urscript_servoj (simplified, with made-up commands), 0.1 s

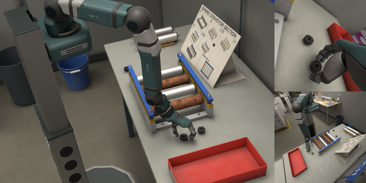R joints 50 89 93 -39 0, 385 -357 27, 0 0 -100, 65 -76 0, 45, tips 15 17 124, 24 76 125, 6 77 125. Torso joints 936. Base. Camera -205 -1425 1220, 28 75 -60, 89 -44 -12
servoj([0.8642, 1.5478, 1.6188, -0.6729, -0.0045])
rq_move(136)
set_thumb([0.015, 0.017, 0.124])
set_index([0.024, 0.076, 0.125])
set_middle([0.006, 0.077, 0.125])
set_torso([0.936])
set_base([0.000, 0.000, 0.0000])

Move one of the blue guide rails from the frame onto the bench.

servoj([0.8442, 1.4658, 1.7089, -0.6809, -0.0027])
rq_move(127)
set_thumb([0.015, 0.015, 0.124])
set_index([0.024, 0.078, 0.125])
set_middle([0.006, 0.079, 0.125])
set_base([0.000, 0.000, 0.0003])
